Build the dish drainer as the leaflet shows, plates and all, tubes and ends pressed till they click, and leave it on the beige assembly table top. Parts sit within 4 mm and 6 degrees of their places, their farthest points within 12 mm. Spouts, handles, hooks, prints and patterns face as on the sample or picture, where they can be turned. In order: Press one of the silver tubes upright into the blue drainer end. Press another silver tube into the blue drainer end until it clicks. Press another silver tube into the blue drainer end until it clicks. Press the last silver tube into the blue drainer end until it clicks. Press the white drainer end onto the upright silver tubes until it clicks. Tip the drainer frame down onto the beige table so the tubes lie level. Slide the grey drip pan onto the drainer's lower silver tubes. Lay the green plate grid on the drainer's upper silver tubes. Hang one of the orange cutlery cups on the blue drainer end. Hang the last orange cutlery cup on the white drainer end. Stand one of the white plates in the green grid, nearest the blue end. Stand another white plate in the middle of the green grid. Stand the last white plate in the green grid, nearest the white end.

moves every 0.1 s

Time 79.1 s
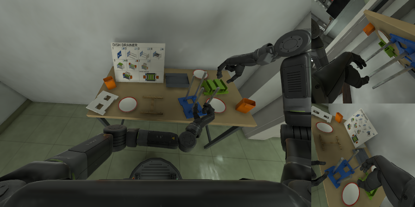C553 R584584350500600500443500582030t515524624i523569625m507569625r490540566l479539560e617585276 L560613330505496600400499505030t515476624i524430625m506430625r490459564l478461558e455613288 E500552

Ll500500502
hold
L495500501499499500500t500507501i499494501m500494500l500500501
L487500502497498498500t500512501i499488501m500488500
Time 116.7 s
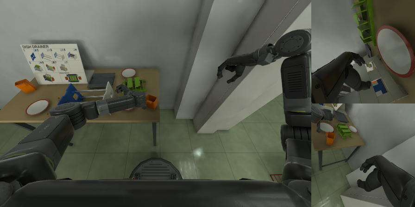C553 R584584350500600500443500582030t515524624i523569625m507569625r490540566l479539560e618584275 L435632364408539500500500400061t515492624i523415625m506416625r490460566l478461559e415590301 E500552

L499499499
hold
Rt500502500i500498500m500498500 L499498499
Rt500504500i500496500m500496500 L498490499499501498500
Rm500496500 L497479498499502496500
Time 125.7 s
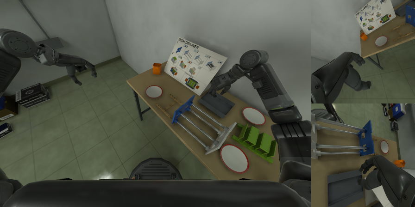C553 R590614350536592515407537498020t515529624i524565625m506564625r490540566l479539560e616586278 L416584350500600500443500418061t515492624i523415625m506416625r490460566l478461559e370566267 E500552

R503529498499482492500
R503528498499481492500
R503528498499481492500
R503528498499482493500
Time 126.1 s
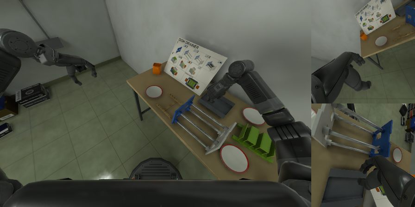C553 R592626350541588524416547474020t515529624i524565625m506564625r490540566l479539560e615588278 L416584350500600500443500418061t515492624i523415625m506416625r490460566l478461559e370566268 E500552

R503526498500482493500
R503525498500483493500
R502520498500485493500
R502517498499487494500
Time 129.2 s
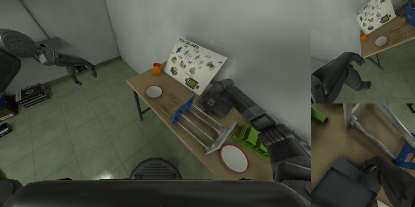C553 R597652352543582538439557446013t515532625i524561626m506559625r490540566l479539560e611594278 L416584350500600500443500418061t515492624i523415625m506416625r490460566l478461559e370566268 E500552

Rt500508498i499497499m500497499r500500499l500500499
Rt502517495i499494498m500495497r500500497l500500497
Rt503525490i498492496m499493495l501500497
Rt502522492r500500497
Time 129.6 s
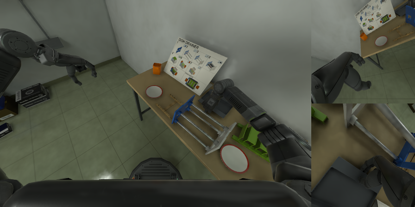C553 R597652352543582538439558446008t515536623i524560625m506558625r490540563l479539557e611594278 L416584350500600500443500418061t515492624i523415625m506416625r490460566l478461559e370566268 E500552

R499499499501500499500t502522492i498489496m499490496r500500497l501501498
R498497498502500497500t502519493m500489495l501500498
R497492496505500494500i498488496r500500497l500500498
R497486495509500490500r500500497l500500498
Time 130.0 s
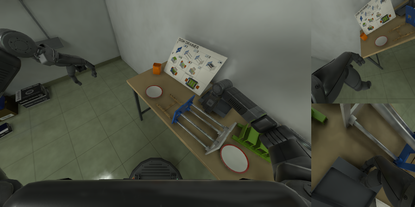C553 R596650351548576543443565449004t515538623i523557624m507556624r490540560l479540555e612594276 L416584350500600500443500418061t515492624i523415625m506416625r490460566l478461559e370566267 E500552

R497478495512500487500
R497470497513500486500t503519493i499492498r500501497l500501498
R498465498513500486500
R498463498513500485500t502518493m499493497l500501498
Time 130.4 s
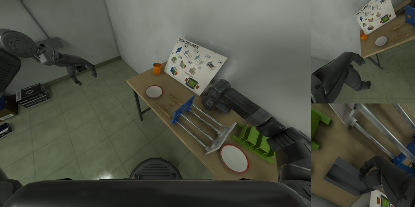C553 R596637351562556555458583463000t516540623i523554624m506554623r490541557l479541552e616592273 L416584350500600500443500418061t515492624i523415625m506416625r490460566l478461559e370566268 E500552

R499461498512500486500m499492498r499501499
R500458499511500488500i499493498l500501499
R500452500509501490500t502518493r500501499
R500447499506503493500t502520492i499494498r500502499
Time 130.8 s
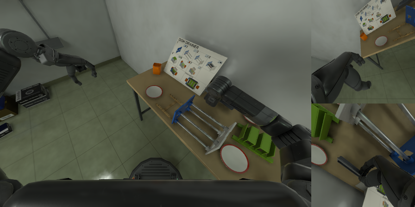C553 R596622351569539561471592474000t516539624i523553624m506553623r490542556l478542551e617588274 L416584350500600500443500418061t515492624i523415625m506416625r490460566l478461559e370566268 E500552

R500442500504504495500
R500441500503505495500
R499443500504506495500e497476520
R499444500504506494500e501462521
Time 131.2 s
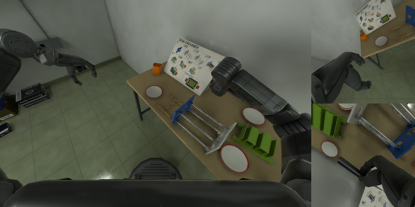C553 R596596351576530558476595482000t516539624i523553624m506553624r490543556l478542551e617581281 L416584350500600500443500418061t515492624i523415625m506416625r490460566l478461559e370566267 E500552

R499445500504505494500t501521491e506447518
R500447500504505495500e506438514
R501452499504505496500e504442509
R501464499503504497500e501457505
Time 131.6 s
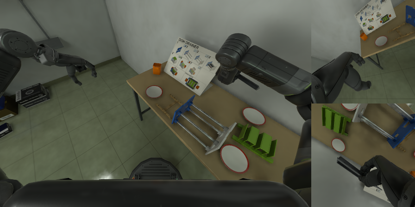C553 R596576351581522554481597488000t516539624i523553624m506553624r490543556l478542551e619558287 L416584350500600500443500418061t515492624i523415625m506416625r490460566l478461559e370566267 E500552

R501477499502502498500e500474502
R500488500501501499500
hold
R500499499
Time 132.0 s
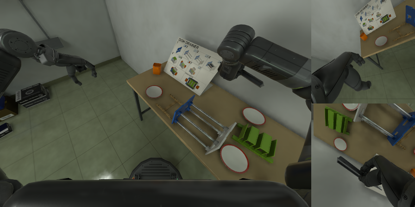C553 R596572351583521552482598489000t515539624i523553624m506553624r490543556l478542551e618551288 L416584350500600500443500418061t515492624i523415625m506416625r490460566l478461559e370566267 E500552

R500499499501500499500
hold
Rt500521491i500495498m500495498
Rl501498502
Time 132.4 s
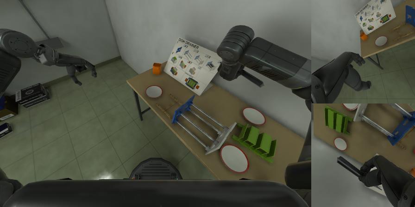C553 R596572351583520552483598489000t515539624i523553624m506553624r490543556l478542551e618551288 L416584350500600500443500418061t515492624i523415625m506416625r490460566l478461559e370566267 E500552

Ri499495498
Rm499494497
Rl501499501
Rl501499501
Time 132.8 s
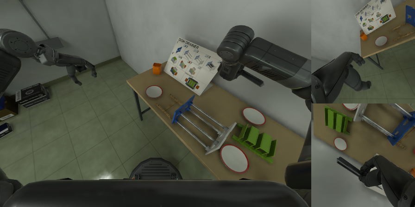C553 R596572351583520553483598489000t515539624i523553624m506553623r490543556l479540553e618551288 L416584350500600500443500418061t515492624i523415625m506416625r490460566l478461559e370566267 E500552

Rl501499501
hold
hold
hold
hold
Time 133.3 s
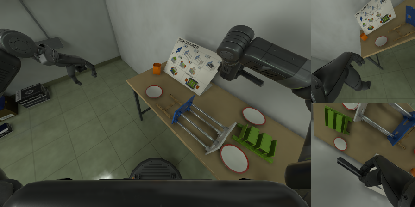C553 R596572351583520553483598489000t515539624i523553624m506553623r490543556l479539553e618551288 L416584350500600500443500418061t515492624i523415625m506416625r490460566l478461559e370566267 E500552

B497499502
B487497508
R501498497 B473493518
B458489528
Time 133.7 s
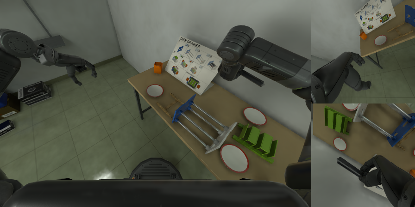C554 R596572350583521552483598488000t515539624i523553624m506553623r490543556l479539553e619551285 L416585349500600499442499418061t515491624i523415625m506416625r490460566l478461559e371566264 E500552

B448486535
B442484539
B442484539
B446485536
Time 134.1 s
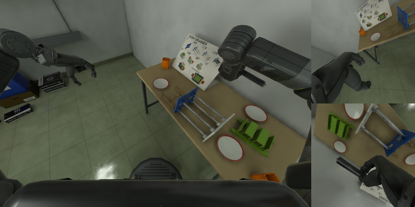C553 R596571351583520553483598490000t515540624i523553624m506553623r490543556l479539553e619551288 L416584350500600500443500418061t515491624i523415625m506416625r490460566l478461559e370566268 E500552

B456488530
B469491522
B484495511
B491498506
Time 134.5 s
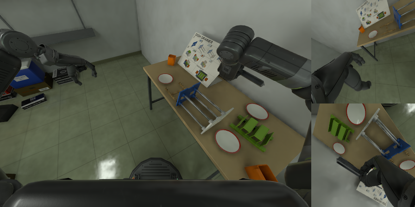C553 R596572352583520553483598490000t515540624i523553624m506553623r490543556l479539553e618552290 L416584351500600500443500418061t515492624i523415625m506416625r490460566l478461559e370567270 E500552

B485500510
B470499521
B455497530
B445496536
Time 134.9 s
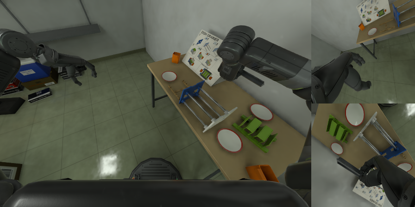C554 R596572349583521552483598488000t515540624i523553624m506553623r490543556l479539553e619551284 L416585348500600499442499418061t515491624i523415625m506416625r490460566l478461559e370566263 E500552

B440496539
B441496539
B446496536
B457496529
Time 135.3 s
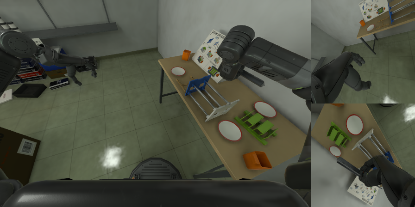C553 R596571351583520553483598489000t515540624i523553624m506554623r490543556l479539553e619552289 L416584351500600500443500418061t515491624i523415625m506416625r490460566l478461559e371566269 E500552

B470498521
B485499511
hold
hold
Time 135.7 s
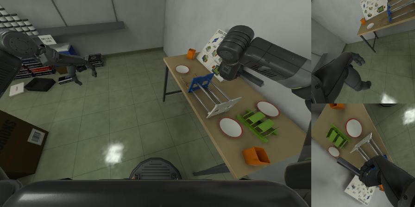C553 R596572352583520553483598489000t515540624i523553624m506554623r490543556l479539553e618552290 L416584351500600500443500418061t515491624i523415625m506416625r490460566l478461559e371567270 E500552

hold
hold
hold
hold
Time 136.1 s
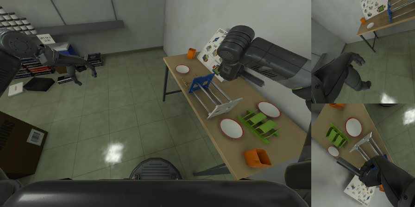C553 R596572351583520553483598489000t515540624i523553624m506554623r490543556l479539553e619551287 L416584350500600500443500418061t515491624i523415625m506416625r490460566l478461559e370566267 E500552

hold
hold
hold
hold
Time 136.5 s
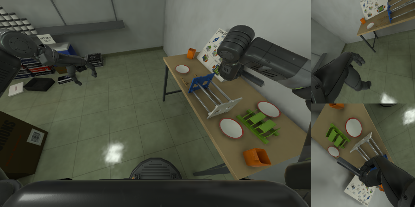C553 R596572351583520553483598489000t515540624i523553624m506554623r490543556l479539553e618551288 L416585350500600500443500418061t515491624i523415625m506416625r490460566l478461559e370566267 E500552

R492498498501500498500e497493504
R482498498502501496500e490483511
R467497498503502495500e480473520
R456496498504503494500e468464527 Le500500500
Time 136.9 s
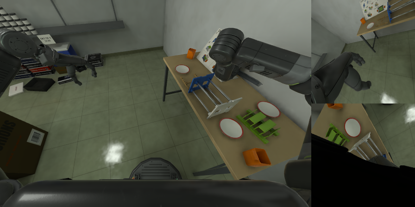C553 R589572351584516552486599491000t515540624i523553624m506554623r490543556l479539553e614545292 L416584350500600500443500418061t515491624i523415625m506416625r490460566l478461559e370566268 E500552

R449496497504504493500e458460530
R447497497504505493500e451464530
R447502497504505494500e445470528
R448508497503504495500e442479525
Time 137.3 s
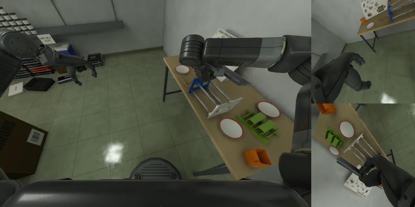C553 R568571350588506547495600497000t515540624i523553624m506554624r490543556l479539553e595531304 L416585350500600500443500418061t515491624i523415625m506416625r490460566l478461559e371566267 E500552

R450516497503504495500e437483522
R454525497503504495500e436489518
R460534497503504495500e438495514
R467540498503504495500e445513513
